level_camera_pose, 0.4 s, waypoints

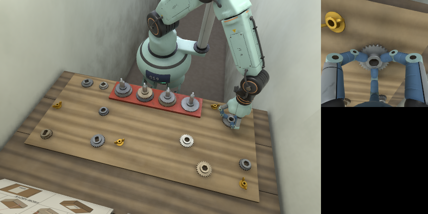R 344 711 454, 1 100 -1, 83 -1 -56, 30, tips 0 -24 132, 19 11 132, -19 11 132. Base. Camera 730, 3 81 59, 100 -3 0
R586678364501600499583499444030t500500500i500500500m500500500 B500500500

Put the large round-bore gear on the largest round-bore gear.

R585674364501600499583499445015t500510494i486492491m513493491
